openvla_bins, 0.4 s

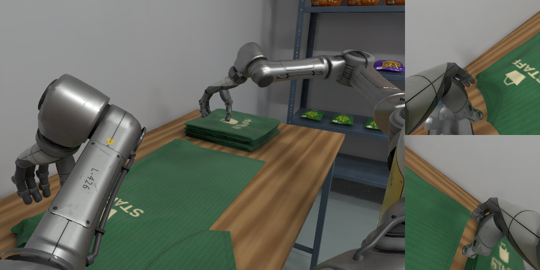R 46 -67 1075, -3 92 38, -85 -22 47, 71, tips 11 7 134, 25 94 135, 7 95 135, -11 95 131. L -274 121 581, -3 93 38, 85 22 -47, 71, tips 11 -7 134, 25 -94 136, 7 -94 135, -12 -95 132. Base. Camera 475, 0 -93 -36

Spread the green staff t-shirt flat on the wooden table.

167 136 105 128 128 128 176 128 128 128 128 128 128 128 128 128 128 128 128 167 136 105 128 128 128 175 128 128 128 128 128 128 128 128 128 128 128 128 128 128 128
